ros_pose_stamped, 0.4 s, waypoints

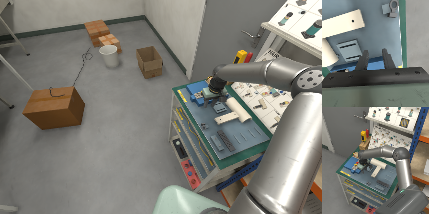R 589 132 905, 2 0 -100, -55 83 -1, 33. Camera 2 179 1546, 58 24 -78, 38 -92 0
pose: {position: {x: 0.5888, y: 0.1315, z: 0.9050}, orientation: {x: -0.288, y: 0.958, z: -0.003, w: 0.007}}
gripper: {position: 0.0331}

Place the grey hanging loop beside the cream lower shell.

pose: {position: {x: 0.4935, y: 0.1309, z: 0.8997}, orientation: {x: -0.231, y: 0.973, z: -0.005, w: 0.008}}
